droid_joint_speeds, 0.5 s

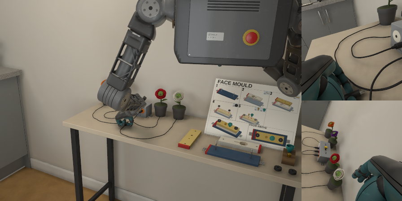R joints 28 17 -44 132 24 -101 25, 391 -1 384, 0 0 -100, 81 59 0, 96, tips 15 -12 123, 21 106 124, 4 106 125, -13 107 122. L joints -12 25 -11 86 -20 -53 110, 435 420 -1, 33 -10 -94, -29 -96 0, 0, tips 18 -36 106, 19 -56 107, 7 -43 68, -10 -40 60. Torso joints 548. Camera -984 142 661, 94 10 -33, 11 -99 2

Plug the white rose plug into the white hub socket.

[0.00, 0.00, 0.00, 0.00, 0.00, 0.00, 0.00, 0.00, 0.000, 0.000, 0.000, 0.000, 0.000, 0.000, 0.000, 0.000, 0.000, 0.000, 0.000, 0.000, 0.09, 0.23, 0.10, 0.21, 0.65, -0.21, -0.37, 1.00, -0.001, 0.015, 0.008, -0.002, -0.013, 0.007, 0.000, -0.002, -0.008, 0.000, -0.002, -0.008, 0.000]
